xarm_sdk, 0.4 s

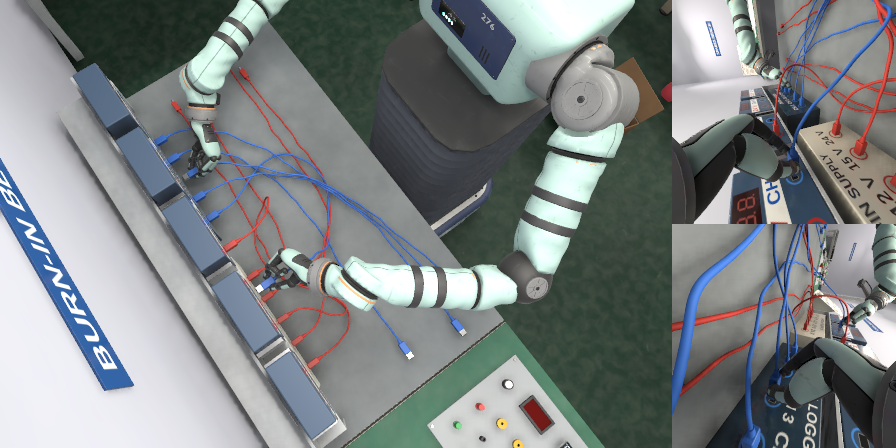R 620 -190 47, 77 7 -63, -8 100 2, 4, tips 14 27 104, 13 50 105, 6 38 53. L 617 134 163, 75 -8 -66, 7 100 -4, 3, tips 12 -28 105, 13 -50 106, 5 -37 54. Base. Camera 607 311 1094, -16 -20 -97, -81 58 1
right.set_servo_cartesian([620.2, -190.0, 47.3, 178.5, 50.9, -176.4])
right.set_gripper_position(43)
right.move_thumb(13.9, 27.3, 104.3)
right.move_index(13.4, 50.4, 105.5)
right.move_middle(5.6, 37.6, 52.5)
left.set_servo_cartesian([617.4, 134.5, 163.2, -176.2, 48.6, 178.6])
left.set_gripper_position(36)
left.move_thumb(12.1, -27.7, 105.1)
left.move_index(13.0, -50.2, 106.0)
left.move_middle(5.2, -37.2, 53.6)
base.move(0.0, 0.0, 0.0)

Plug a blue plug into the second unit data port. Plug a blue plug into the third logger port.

right.set_servo_cartesian([628.5, -189.7, 47.6, 178.5, 50.9, -175.5])
right.set_gripper_position(0)
right.move_thumb(14.8, 35.3, 102.1)
right.move_index(14.6, 41.9, 102.9)
right.move_middle(5.6, 37.6, 52.4)
left.set_servo_cartesian([626.2, 134.8, 163.9, -177.8, 48.4, 177.4])
left.set_gripper_position(0)
left.move_thumb(14.0, -39.9, 101.7)
left.move_index(14.8, -37.4, 102.0)
left.move_middle(5.2, -37.2, 53.5)
base.move(0.1, 0.0, 0.0)
